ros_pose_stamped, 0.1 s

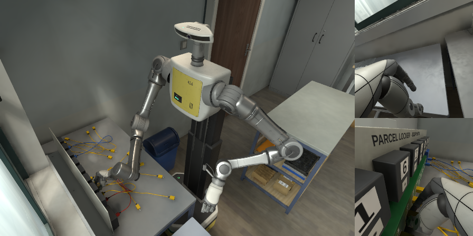R 650 -124 55, 50 -1 -87, -2 -100 0, 3, tips 16 37 134, 17 64 135, 7 49 68, -11 47 61. L 300 370 117, 9 -15 -98, -86 -50 0, 18, tips 15 -27 135, 16 -75 136, 7 -47 80, -11 -43 72. Base. Camera 845 702 1146, -55 -57 -61, -74 67 4
right_pose: {position: {x: 0.6504, y: -0.1236, z: 0.0545}, orientation: {x: 0.966, y: -0.009, z: 0.259, w: 0.001}}
right_gripper: {position: 0.0033}
right_thumb: {thumb_x: 0.0163, thumb_y: 0.0369, thumb_z: 0.1338}
right_index: {index_x: 0.0169, index_y: 0.0641, index_z: 0.1352}
right_middle: {middle_x: 0.0073, middle_y: 0.0487, middle_z: 0.0676}
right_ring: {ring_x: -0.0108, ring_y: 0.0466, ring_z: 0.0605}
left_pose: {position: {x: 0.2999, y: 0.3697, z: 0.1173}, orientation: {x: 0.864, y: -0.496, z: 0.076, w: 0.044}}
left_gripper: {position: 0.0179}
left_thumb: {thumb_x: 0.0146, thumb_y: -0.0267, thumb_z: 0.1347}
left_index: {index_x: 0.0164, index_y: -0.0745, index_z: 0.1355}
left_middle: {middle_x: 0.0066, middle_y: -0.0472, middle_z: 0.0803}
left_ring: {ring_x: -0.0107, ring_y: -0.0434, ring_z: 0.0715}
base: {forward: 0.0000, left: 0.0000, turn_left: 0.000}

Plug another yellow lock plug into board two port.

right_pose: {position: {x: 0.6524, y: -0.1233, z: 0.0537}, orientation: {x: 0.966, y: -0.009, z: 0.260, w: 0.001}}
right_gripper: {position: 0.0000}
right_thumb: {thumb_x: 0.0183, thumb_y: 0.0574, thumb_z: 0.1263}
right_index: {index_x: 0.0204, index_y: 0.0446, index_z: 0.1272}
right_middle: {middle_x: 0.0073, middle_y: 0.0487, middle_z: 0.0678}
right_ring: {ring_x: -0.0108, ring_y: 0.0465, ring_z: 0.0606}
left_pose: {position: {x: 0.3010, y: 0.3698, z: 0.1170}, orientation: {x: 0.864, y: -0.496, z: 0.075, w: 0.044}}
left_gripper: {position: 0.0178}
left_thumb: {thumb_x: 0.0150, thumb_y: -0.0267, thumb_z: 0.1347}
left_index: {index_x: 0.0162, index_y: -0.0742, index_z: 0.1355}
left_middle: {middle_x: 0.0065, middle_y: -0.0474, middle_z: 0.0806}
left_ring: {ring_x: -0.0106, ring_y: -0.0434, ring_z: 0.0716}
base: {forward: 0.0001, left: 0.0000, turn_left: 0.000}
